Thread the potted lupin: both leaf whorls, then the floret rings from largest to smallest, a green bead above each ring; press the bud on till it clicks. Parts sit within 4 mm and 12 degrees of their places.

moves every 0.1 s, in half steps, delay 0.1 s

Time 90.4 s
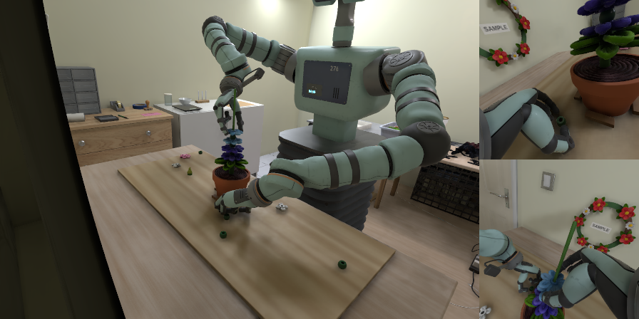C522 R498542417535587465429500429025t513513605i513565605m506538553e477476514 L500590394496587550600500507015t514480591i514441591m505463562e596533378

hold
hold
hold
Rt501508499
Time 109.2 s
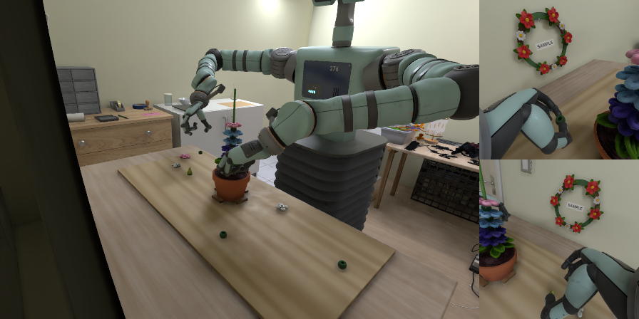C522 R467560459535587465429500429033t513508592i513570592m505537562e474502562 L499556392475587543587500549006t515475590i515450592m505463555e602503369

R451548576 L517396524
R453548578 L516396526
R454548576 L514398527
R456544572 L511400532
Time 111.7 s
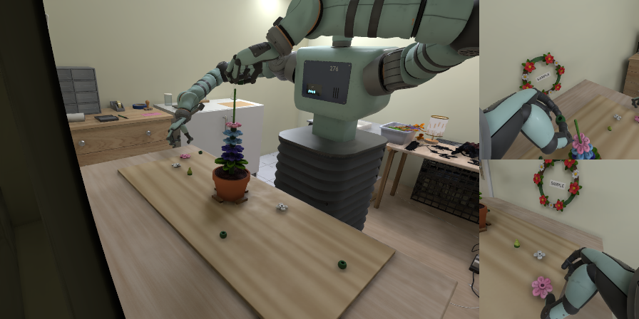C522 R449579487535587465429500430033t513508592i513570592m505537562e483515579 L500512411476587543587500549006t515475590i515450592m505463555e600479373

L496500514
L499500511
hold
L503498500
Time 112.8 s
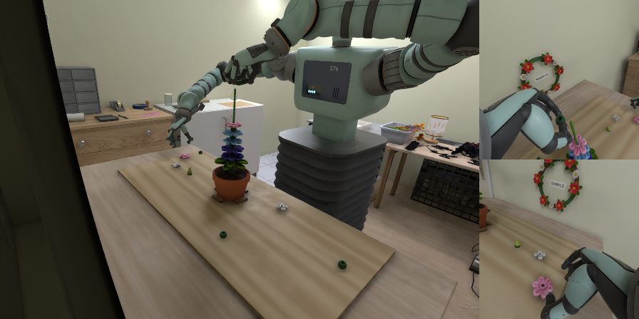C522 R449579487535587465429500430033t513508592i513570592m505537562e483515579 L499513413476587543587500549006t515475590i515450592m505463555e598479373

R506506495502510499500 L501498504
R512518490502522499500 L498500510
R515524487500528500500 L496500514
R517526486500528500500 L496500514
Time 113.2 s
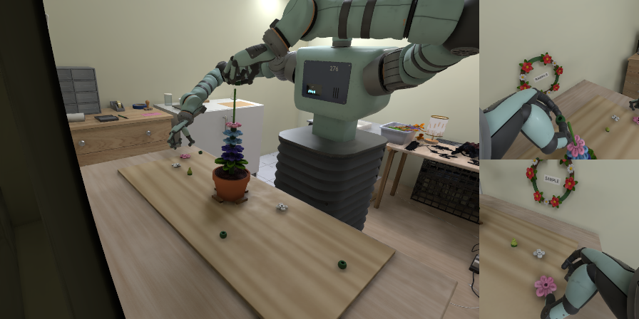C522 R451584485529587460419501442033t513508592i513570592m505537562e483516578 L498513415476587543587500549006t515475590i515450592m505463555e596479373

R514524486497522500500 L497500513
R510520490498514501500 L499500508
R508518494 L501502504
R508516494500502500500 L503506500
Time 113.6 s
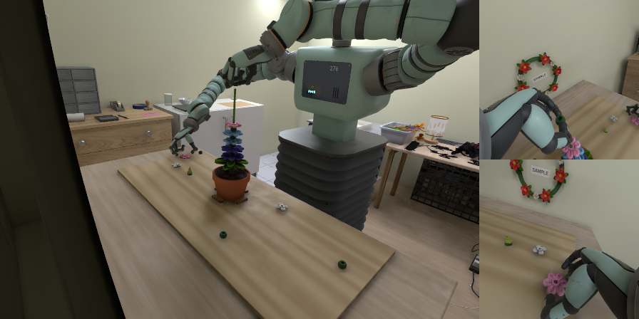C522 R452589483526587457414501449033t513508592i513570592m505537562e485524578 L497514417476587543587500549006t515475590i515450592m505463555e595479374

R505508496 L504510499
L503514500
L503522500
R503496500 L503532500e497516497
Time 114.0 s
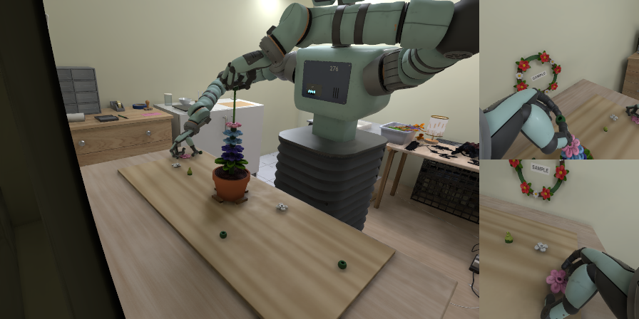C522 R453590482526586457414501450033t513508592i513570592m505537562e485525578 L497518417476587543587500549006t515475590i515450592m505463555e595481373

L503548500e495522497
L504560502
L503552500
L502538499
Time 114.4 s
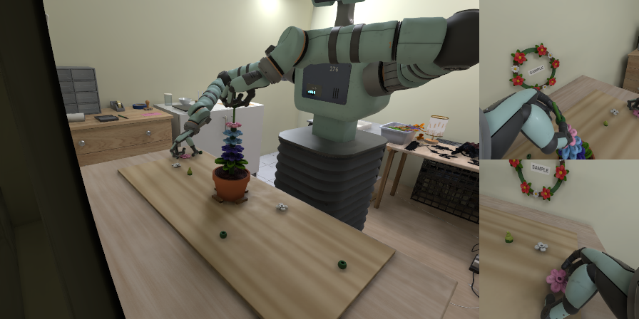C522 R453590482526587457414501450033t513508592i513570592m505537562e485525578 L497531417476587543587500549006t515475590i515450592m505463555e594487372

L503528500
L504518502
L504514502
L503512500
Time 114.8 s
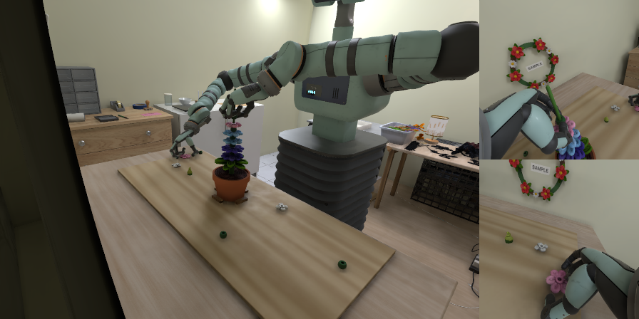C522 R453590482526587457414501450033t513508592i513570592m505537562e485525578 L497535417476587543587500549006t515475590i515450592m505463555e593490372

L503508500
hold
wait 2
Rt501506499i501495499 Lt500498500i500503499
R501496502 L503498500t500500501i500501500
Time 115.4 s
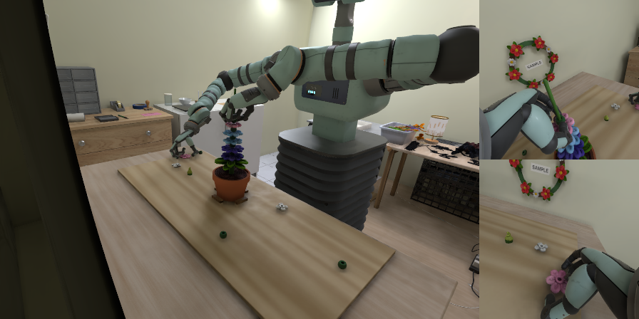C522 R453590482526587457414501450032t513509591i513570592m505537562e485525578 L497537417476587543587500549006t515475590i515450592m505463555e593491372

Lt500501500i500499500
Rt500504500i500495500 L503498497t500502500i500498500
Rt500504500i500495500 L510496487t500503500i500497500
Rt499500500i500499500 L518494475t500503500i500497499
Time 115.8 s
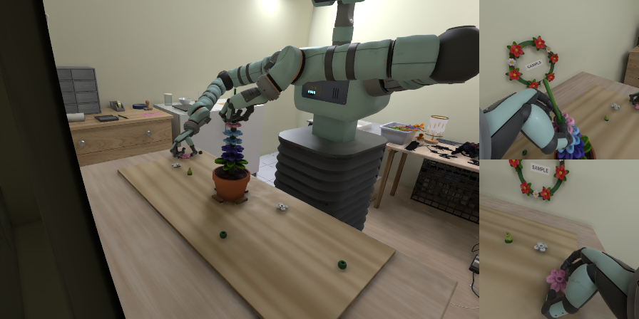C522 R453590482526587457414501450024t513514591i513564592m505537562e485525578 L498537416476587543587500549009t515477591i515448592m505463555e594491372

Rt500503499i500498499m500500499 L529496463t499508500i499490500m500500503
R503494500t500505498i500496498m500500497 L538506455t498511500i498486500m500500505
R503480500t501506499i501495499 L548530461t498509500m500500505
R504462499t501506499i501494499m500500497 L553552470m500500504
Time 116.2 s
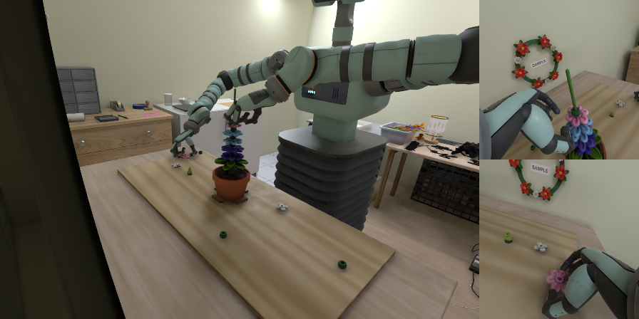C522 R453589482526587457414501450023t513515590i513564591m505537560e485524578 L505540407475587543587500549025t513487591i514435592m505463559e604492369

R510438490i501494499m500500497 L556566477
R515418480 L559572480m500500502
R525410464500498500500t500506499i500494499m500500497 L560574479
R535414448500494500500i501494499 L559574477t501500500
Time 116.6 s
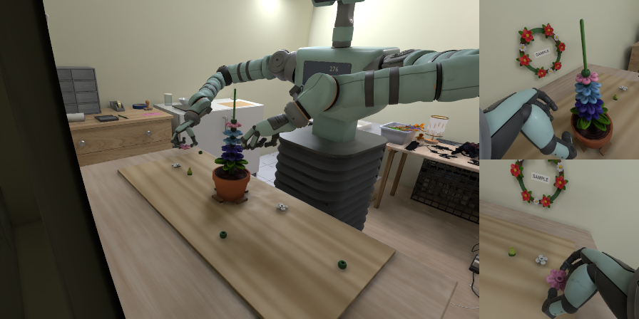C522 R455575479526587457414501450022t514516590i514563591m505537557e483517578 L516553403475587543587500549028t512488591i513433592m505463562e616500368

R539420440500492500500 L559574477
R539422437500490500500t501507499i501493499m500500498 L558574479
R540422436500490500500 L554570481
R540422436500492500500 L549560483
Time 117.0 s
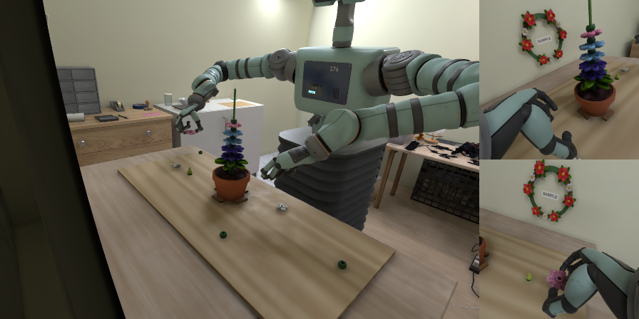C522 R464556464528587459417501444021t514516591i514562592m505537554e478513569 L530572397475587544587500549028t513488591i513433592m505463562e627507369

R539420437500492500500i501494498m500501498 L537544488
R539420437499490498500 L523528494
R540422439499490498500 L513512497500500500500
R540424439498492501500
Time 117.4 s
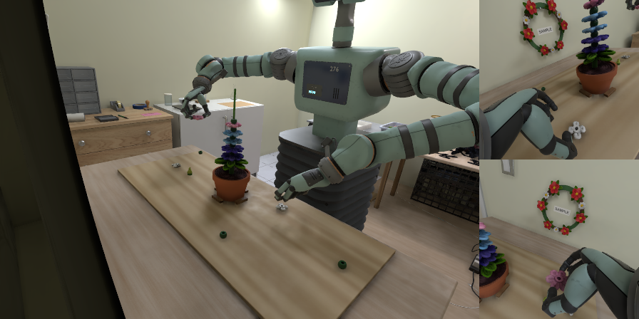C522 R471541452531587461421501439021t514516591i514562591m505538553e472509556 L535579395475587544587500549028t513488591i513433592m505463562e631510369

R540424439498492501500
R542424437499492498500
R543426436500492500500
R546428434500492500500
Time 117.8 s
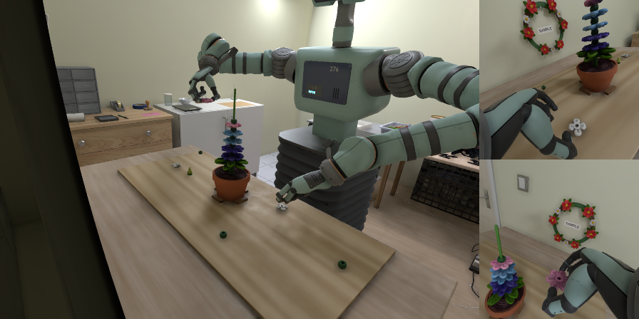C522 R480525437533587463425501434021t514516591i514562591m505538553e470501539 L535579395475586544587500549028t513488591i513433592m505463562e631510369

R549438437497492500500
R548448442498492501500
R540466457498494501500
R527482473
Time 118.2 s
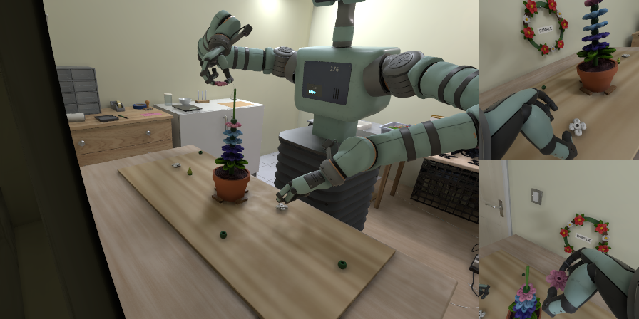C522 R490513424535587465429501430021t514516591i514562591m505538553e471495524 L535579395475586544587500549028t513488591i513433592m505463562e631510369

R514490489
hold
hold
hold
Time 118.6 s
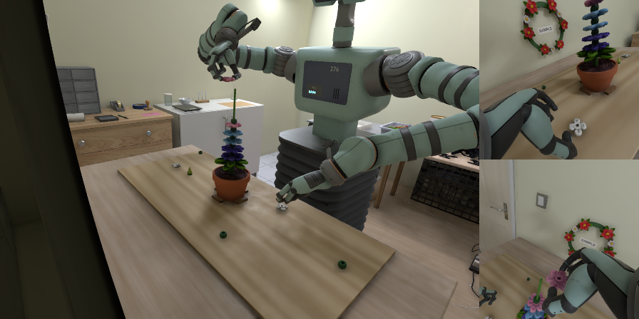C522 R493512421535587465429500429021t514516591i514562591m505538553e471494521 L535579395475586544587500549028t513488591i513433592m505463562e631510369

hold
hold
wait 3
R499498506 L498496504e489494499
Le492496499
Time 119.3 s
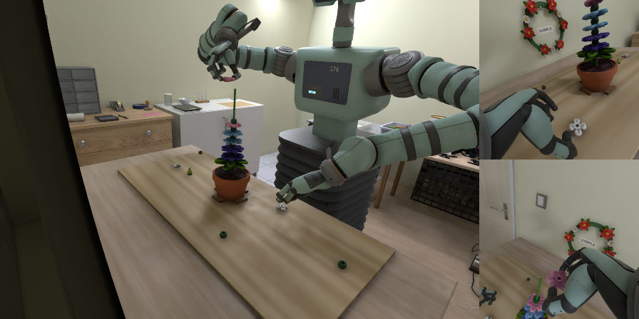C522 R493512421535587465429500429021t514516591i514562591m505538553e471494522 L535579395475586544587500549028t513488591i513433592m505463562e631509369

L499498506
hold
hold
R509498495
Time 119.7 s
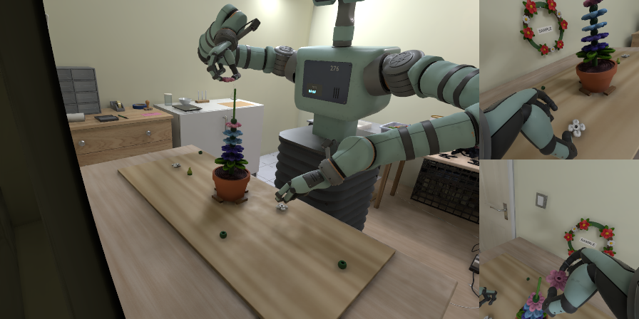C522 R493512421535587465429500429021t514516591i514562591m505538553e471494522 L535579396475586544587500549028t513488591i513433592m505463562e630510369

R517502489 L501496502
R522502482
R525502480
R520502486
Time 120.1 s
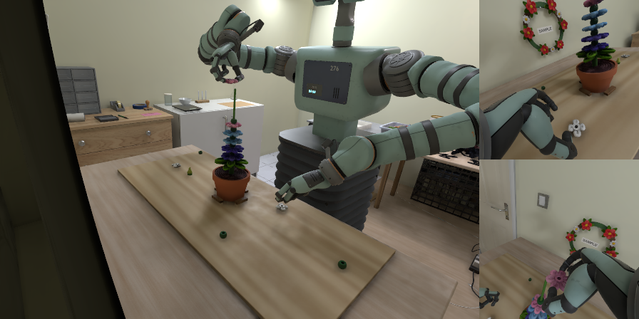C522 R496513418535587465429500429021t514516591i514562591m505538553e472494517 L535579396475586544587500549028t513488591i513433592m505463562e630510369

R512502493
R504502499
R501506502
R501510504
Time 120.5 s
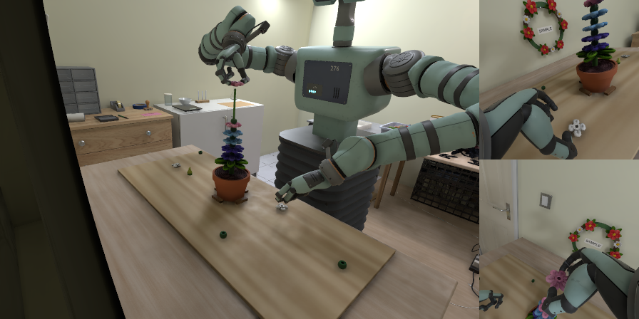C522 R498514416535587465429500429021t514516591i514562591m505538553e473495516 L535579396475586544587500549028t513488591i513433592m505463562e630509369

R501514504
R501526504e498526501
R501540502e498536501
R501552502
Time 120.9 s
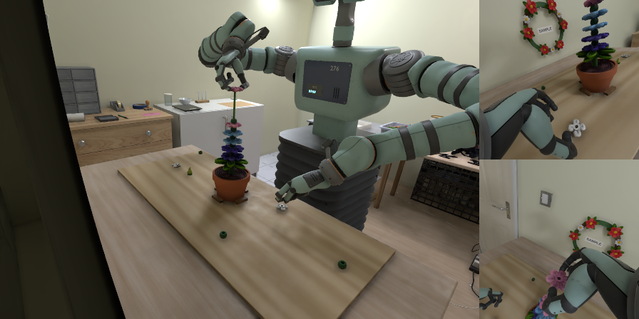C522 R499520416535587465429500429021t514516591i514562591m505538553e473499516 L535579396475586544587500549028t513488591i513433592m505463562e630510369

R500556503
R501544504t499506498
R501528504
R501520504
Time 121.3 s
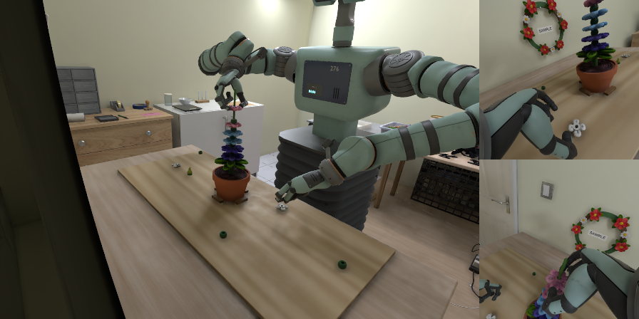C522 R498531416535587465429500429021t514516591i514562591m505538553e472505517 L535579396475586544587500549028t513488591i513433592m505463562e631510369

R501516504
hold
R501500502
hold
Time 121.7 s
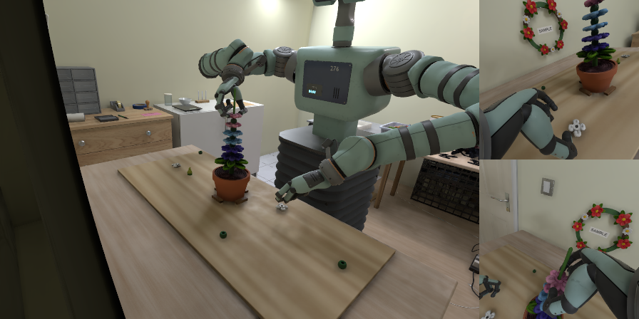C522 R499534416535587465429500429021t513516591i514562591m505538553e473507517 L535579396475586544587500549028t513488591i513433592m505463562e631510369

hold
Rt500505499i500496499
R500498503t500502500i500499500
Rt500499500i500501500
R499498506t500498500i500501500
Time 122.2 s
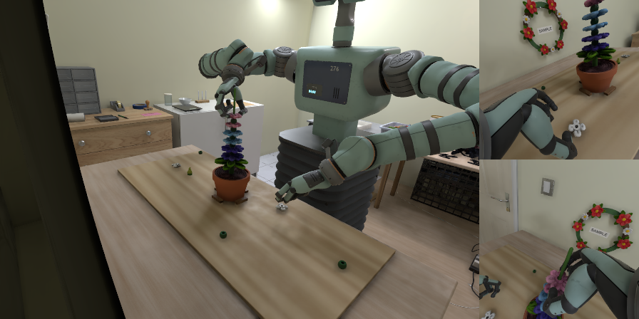C522 R498534416535587465429500429021t513516591i514562592m505538553e473507517 L535579396475586544587500549028t513488591i513433592m505463562e630510369

R490496513t500498500i500501500
R478492526t500497500i500502500
R461492547t498495500i499505500m500500501
R451498563t499494501i499507501m500499505
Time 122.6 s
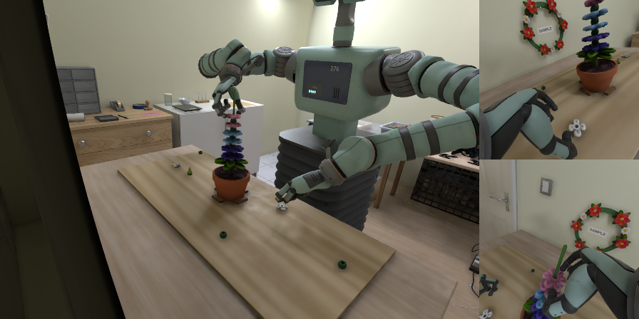C522 R495533419535587465429500429025t513513591i514565592m505538553e471506524 L535579395475586544587500549028t513488591i513433592m505463562e630510369

R454516576e494516580
R462534583502502499500m500500505e499524587
R468544583502506499500m500500505
R470550584500506500500 L501498502
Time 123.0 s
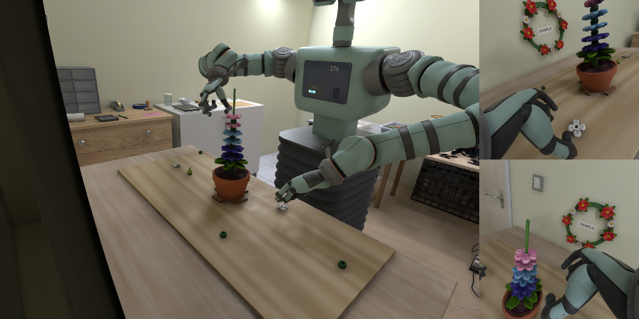C522 R485539436535587464428500430033t512508592i513571593m505537558e470510543 L535579396475586544587500549028t513488591i513433592m505463562e631510369

R472550585500506500500m500499503
R472550585
R470550584500504500500m500500501
R470550584500506500500
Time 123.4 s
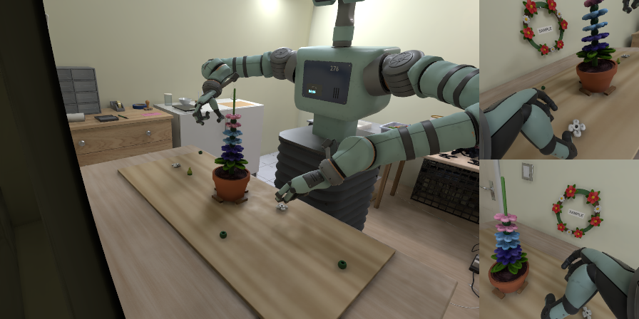C522 R479550454534586463426500433033t512508592i513571593m505536562e475512563 L535579396475586544587500549028t513488591i513433592m505463562e630510369

R473550584503506500500
R473548584503506500500
R472548583500506500500
R470550584500506500500
